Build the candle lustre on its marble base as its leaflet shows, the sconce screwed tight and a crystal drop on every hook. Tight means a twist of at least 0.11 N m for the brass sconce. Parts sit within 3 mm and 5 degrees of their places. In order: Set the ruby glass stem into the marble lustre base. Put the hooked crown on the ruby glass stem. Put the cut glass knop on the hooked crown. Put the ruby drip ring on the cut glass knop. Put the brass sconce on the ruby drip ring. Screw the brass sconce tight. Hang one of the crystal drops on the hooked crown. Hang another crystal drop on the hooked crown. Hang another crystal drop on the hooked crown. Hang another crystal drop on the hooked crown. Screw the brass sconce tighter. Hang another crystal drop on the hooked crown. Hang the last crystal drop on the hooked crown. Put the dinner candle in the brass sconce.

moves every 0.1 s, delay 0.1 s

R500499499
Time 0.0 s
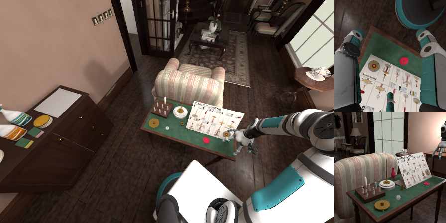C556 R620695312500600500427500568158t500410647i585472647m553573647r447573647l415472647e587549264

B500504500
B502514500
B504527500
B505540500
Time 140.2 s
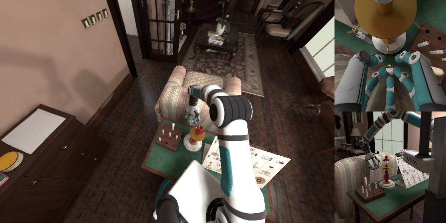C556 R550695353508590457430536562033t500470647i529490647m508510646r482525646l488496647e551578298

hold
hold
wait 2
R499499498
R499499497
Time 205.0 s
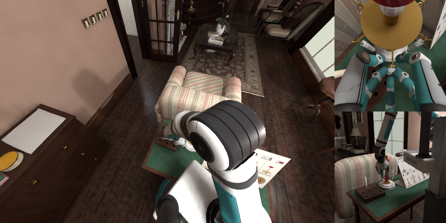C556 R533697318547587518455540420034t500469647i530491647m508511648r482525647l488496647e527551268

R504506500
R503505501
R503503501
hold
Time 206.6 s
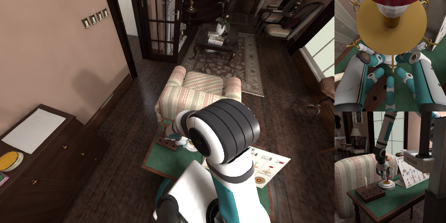C556 R535699319547587518455540420040t500469647i530491647m513518647r482525647l479493647e527552271

hold
hold
R496499495t500499500i500499500m506507500l491497500
R491497492i501499500m506508500r499501500
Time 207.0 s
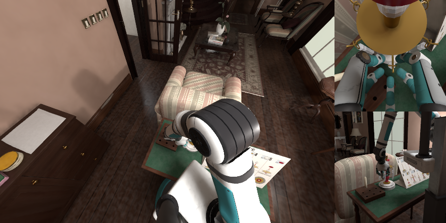C556 R535699319547587518455540420040t500469647i530491647m513518646r482525647l479493647e527552271

R489490492
R489484493l496499500
R488480495500501501500
R485480499499501503500
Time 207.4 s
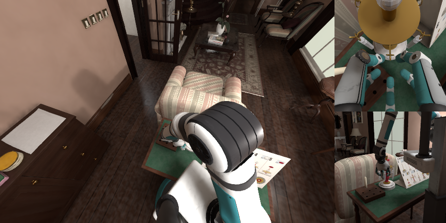C556 R531696316547587518456540420047t500468647i530490647m518525646r481526647l470490647e526550267

R476487506498501507500
R468496513496502511500
R470502525495502514500
R478505537494501516500
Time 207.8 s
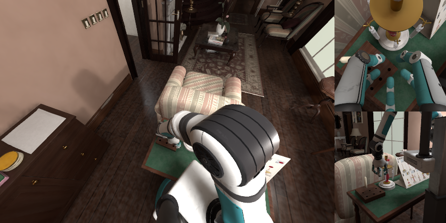C556 R520691318539591514450533420048t500468647i531490647m519526647r481526647l470490647e527548264

R489505546494500517500
R496505550495499516500
R502506550496499515500
R505506546496498513500
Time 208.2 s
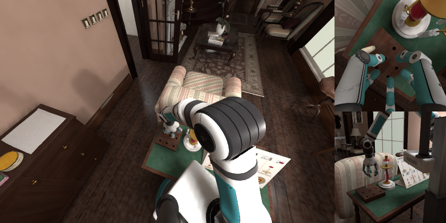C556 R512693336516598505444514418048t500468647i531490647m519526647r481526647l470490647e531553273

R506504536497498510500
R505502524498499507500
R503500511
R501500503
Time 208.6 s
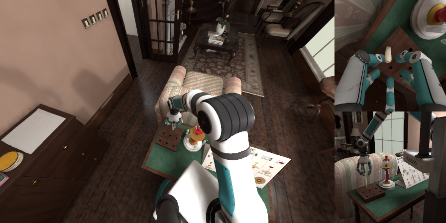C556 R514696352501600500445500417048t500468647i531490647m519526647r481526647l470490647e536561283

hold
hold
R500498498
hold
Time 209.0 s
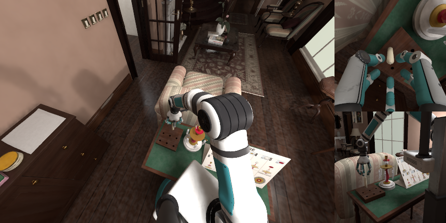C556 R514696354501600500445500417048t500468647i531490647m519526646r481526647l470490647e536562284

R500504499t500504500i496501500m498497500r502497500l503501500
R500512499t500506500i495502500m497496500r503496500l505502500
R500519498t500506500i495502500r503496500
R500523498t500506500i494502500m497496500r503496500l505502500
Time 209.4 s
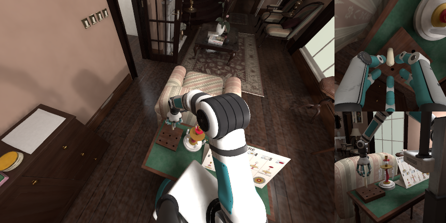C556 R514699354501600500445500417040t500473647i527491647m517523647r483523647l473491647e536563285

R500521499t500506500i494502500m497496500r503496500l505501500
R501516498t500506500i494502500m497496500r503496500l505501500
R501510498t500506500i494502500m497496500r503496500l505502500
Rt500506500i494502500m497496500r503496500l505502500
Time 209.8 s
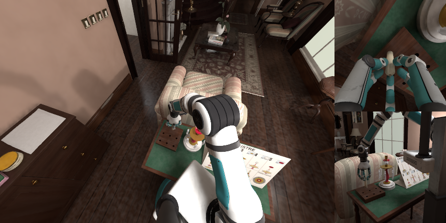C556 R514708353501600500445500417028t500480647i521493647m514519647r486519647l478493647e534568289

Rt500506500i494502500m497496500r503495500l505502500
R500499499t500506500i494502500m497496500r503495500l506502500
Ri494502500m497496500r502497500l506502500
Rt500501499i498500499m500499500r500499499l506502500
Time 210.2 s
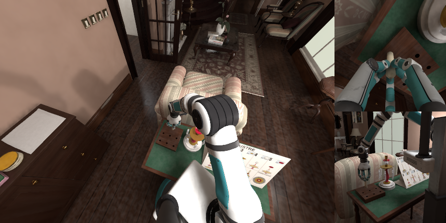C556 R514708354501600500445500417019t500486648i515495648m511515648r489516648l484495648e534569289

Rt500506497i492502496m496494497r505493496l506502497
Rt500512493i485505490m491488491r510486491l513504491
Rt500517490i478507485m487482486r514481486l520506485
Rt500517490i477507485m487481486r514480486l521507486
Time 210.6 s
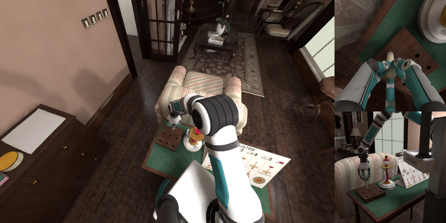C556 R514709353501600500445500417016t500487647i514496647m510514647r489515647l485495647e534569289

Ri478507486l520507487
Rm487482487
Rl519507487
R499498498
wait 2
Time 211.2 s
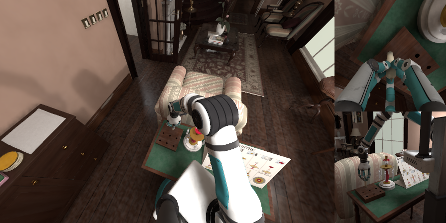C556 R514709353501600500445500417016t500488647i513496647m510514647r489515647l486495646e534569289

hold
R500489499
R501478499
R502467498
R504460496500500501500
